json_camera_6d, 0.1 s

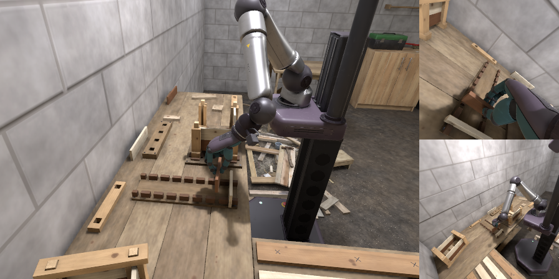R 29 97 816, -3 86 51, -99 -7 7, 5, tips 15 37 124, 24 58 125, 6 58 126, -10 40 60, -21 40 54. Base. Camera 606, 3 -86 -51
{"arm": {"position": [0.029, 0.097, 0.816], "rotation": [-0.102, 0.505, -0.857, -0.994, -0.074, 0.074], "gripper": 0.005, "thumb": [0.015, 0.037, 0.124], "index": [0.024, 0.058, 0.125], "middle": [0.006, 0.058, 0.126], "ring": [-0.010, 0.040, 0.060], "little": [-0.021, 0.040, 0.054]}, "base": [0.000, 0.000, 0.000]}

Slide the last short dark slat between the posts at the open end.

{"arm": {"position": [0.031, 0.019, 0.809], "rotation": [-0.220, 0.493, -0.842, -0.975, -0.133, 0.177], "gripper": 0.000, "thumb": [0.016, 0.050, 0.120], "index": [0.023, 0.052, 0.123], "middle": [0.006, 0.051, 0.123], "ring": [-0.010, 0.040, 0.058], "little": [-0.021, 0.040, 0.052]}, "base": [0.000, 0.000, 0.000]}
